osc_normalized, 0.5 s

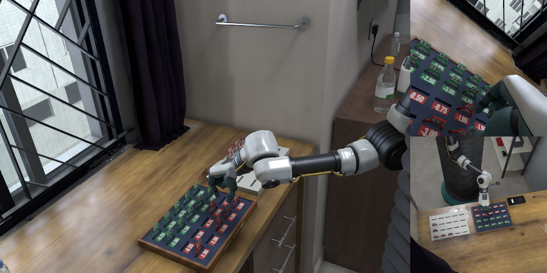R 493 -346 847, 6 -5 -100, 68 -73 8, 12, tips 15 28 124, 15 66 125, 7 44 74, -10 40 66, -22 40 59. Base. Camera 620 499 1531, -10 -86 -50, -98 16 -9

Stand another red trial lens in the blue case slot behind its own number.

[-0.391, -0.561, -0.001, 0.000, 0.000, 0.000, 0.74, 0.000, 0.000, 0.000, 0.000, 0.000, 0.000, 0.000, 0.000, 0.000, 0.000, 0.000, 0.000, 0.000, 0.000, 0.000, 0.000, 0.000, 0.000]
